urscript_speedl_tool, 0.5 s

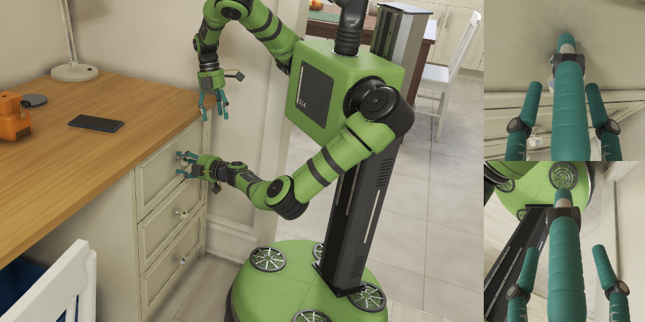R -35 573 1305, 21 96 -18, -71 27 64, 67. L -137 730 1262, -77 21 60, 31 -70 65, 55. Camera 1347, 4 49 87, 100 -8 0

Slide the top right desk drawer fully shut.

speedl(in_tool([0.000, 0.000, 0.000, 0.00, 0.00, 0.00]), a=5) # right
rq_move(86) # right
speedl(in_tool([-0.003, 0.000, -0.114, 0.00, 0.00, 0.00]), a=5) # left
rq_move(52) # left
